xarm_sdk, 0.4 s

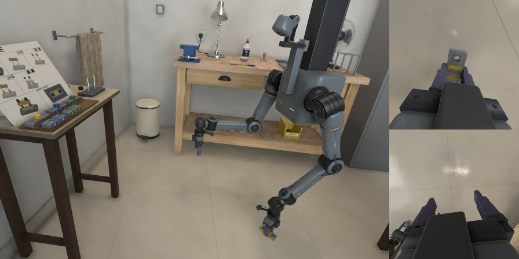R 502 -283 360, 0 0 -100, 0 -100 0, 94. L 146 225 93, 0 0 -100, 86 51 0, 36. Base. Camera 810 1163 1210, -17 -89 -42, -99 15 7
right.set_servo_cartesian([502.1, -283.5, 360.2, -180.0, 0.1, 0.0])
right.set_gripper_position(850)
left.set_servo_cartesian([146.3, 225.1, 93.1, -180.0, 0.0, 120.3])
left.set_gripper_position(323)
base.move(0.0, 0.0, 0.0)

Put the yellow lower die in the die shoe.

right.set_servo_cartesian([503.6, -282.5, 360.4, -180.0, 0.0, 0.0])
left.set_servo_cartesian([165.0, 221.0, 134.3, -180.0, -0.2, 85.8])
left.set_gripper_position(4)
base.move(0.3, 0.1, 0.0)
